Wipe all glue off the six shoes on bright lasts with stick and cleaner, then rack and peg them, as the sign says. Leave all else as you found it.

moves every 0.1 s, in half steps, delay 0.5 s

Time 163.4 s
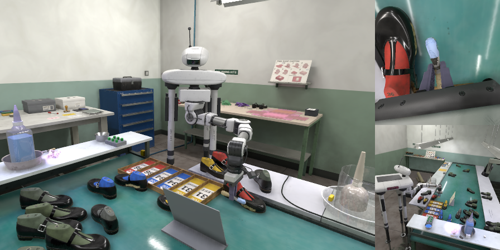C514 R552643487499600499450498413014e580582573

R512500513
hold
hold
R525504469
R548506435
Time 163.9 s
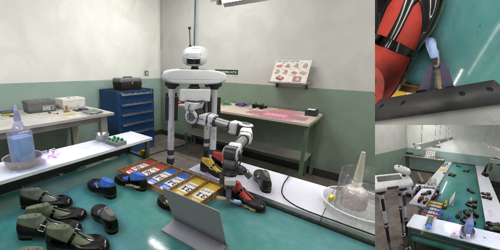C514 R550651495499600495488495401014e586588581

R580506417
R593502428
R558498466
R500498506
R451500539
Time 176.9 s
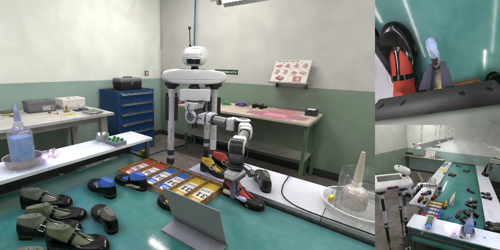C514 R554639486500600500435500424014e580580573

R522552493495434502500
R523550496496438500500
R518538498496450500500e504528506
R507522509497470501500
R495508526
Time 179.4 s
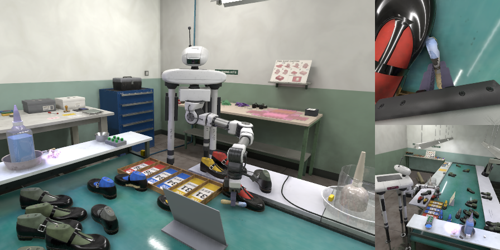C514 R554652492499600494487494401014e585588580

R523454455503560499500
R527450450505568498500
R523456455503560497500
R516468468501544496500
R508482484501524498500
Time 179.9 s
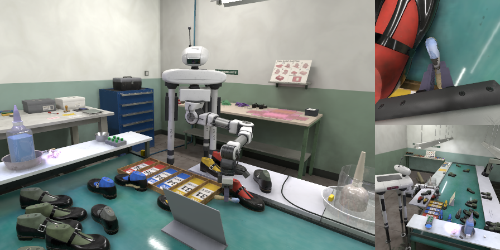C514 R548650496499600497479496402014e587587582

hold
R500500500500502500500
hold
hold
hold
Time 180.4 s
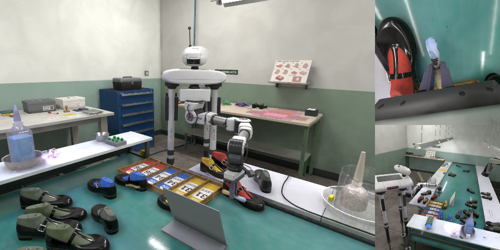C514 R554640486500600500436500423014e580580574

hold
hold
R503502499
hold
hold
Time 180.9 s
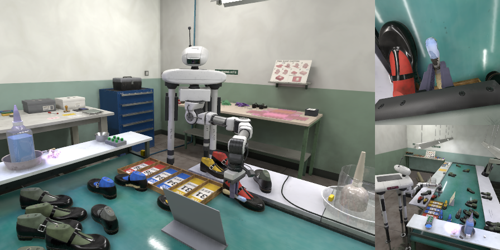C514 R554639486500600500435500424014e580580573

hold
R475492516501502503500
R446484535503504503500
R417476556506504507500e512498513
R399472569508504507500e510504512
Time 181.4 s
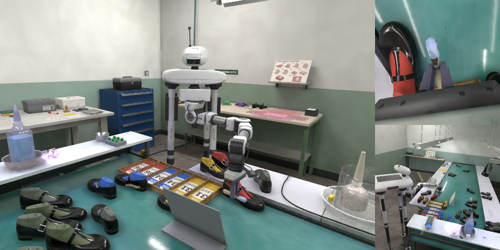C514 R554640486500600500435500424014e580580573

R388470576507506509500e508500507
R386468577507508509500e501494498
R386468577509508510500e495496492
R386468577510506508500
R384468576510506508500
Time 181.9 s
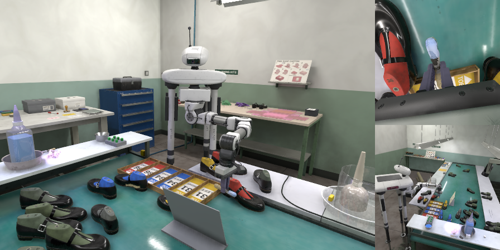C514 R542636494497600502433500426014e581579575

R383468578510506508500
R385468579509506510500
R386468577509508510500
R386468577509508510500
R384468576510506508500
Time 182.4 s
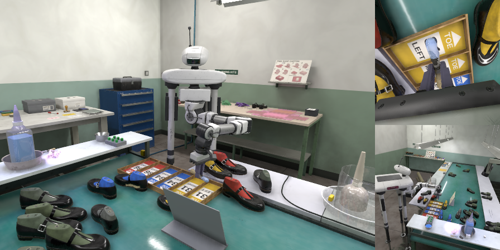C514 R516629512491599508429500430014e581578575

R386468577510506508500e446494456
R386466577510506508500e437498453
R386468577510506508500
R386466577508508507500
R388468577508508507500
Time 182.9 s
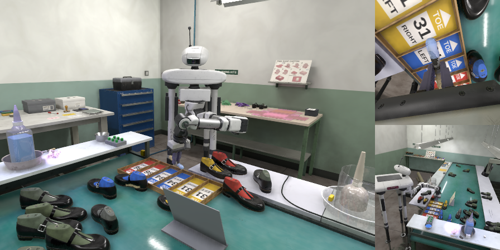C514 R484620535485597517424500435014e574576567

R388468577510506508500
R388468576510506508500
R386468575508506507500e397490468
R386466577508506507500
R388466577510506508500
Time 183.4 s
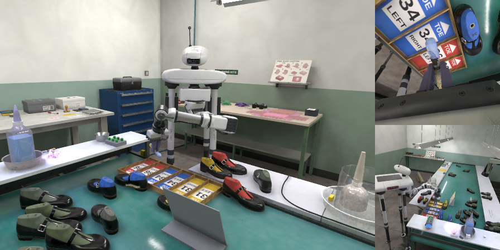C514 R455611555481595526421500439014e556573556

R388466576510506508500
R388468576510506508500
R388468576508506507500
R388466577508506507500e381492511
R388466577511506506500
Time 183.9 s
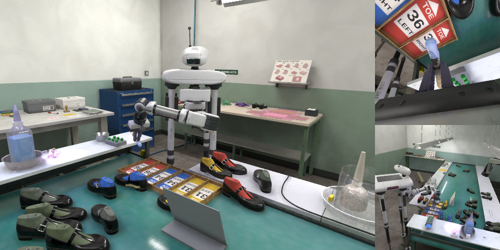C514 R429604573478592533418501443014e531569547

R388468576511508506500
R388468576510506508500
R388470576508506507500
R389486574508506507500
R397506568509506505500
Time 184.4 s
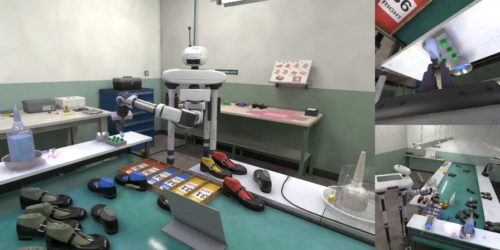C514 R398594596475587543414500449014e501565547

R429530548507504505500
R461544524
R488534504
R496516499
hold
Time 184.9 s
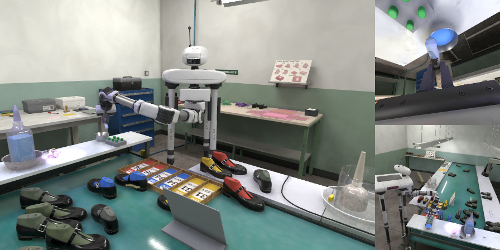C514 R372588614474582551411501454014e471563558

R501500498
hold
hold
hold
R501498498
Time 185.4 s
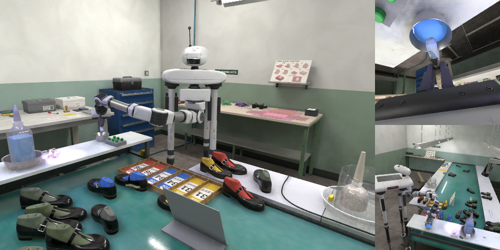C514 R362595621473580554410500456014e462567562

hold
hold
hold
R500518500
R502536501e502526494
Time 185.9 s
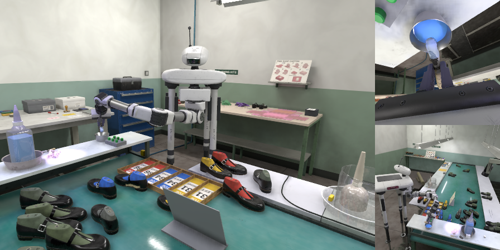C514 R362595621474580554410500456014e462567562

R502548501
R500546500
R500544500
R500538500
R500522500
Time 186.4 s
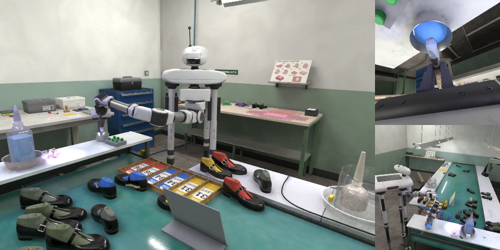C514 R362597621474580554410500456014e462567562

R500508500
hold
hold
hold
hold
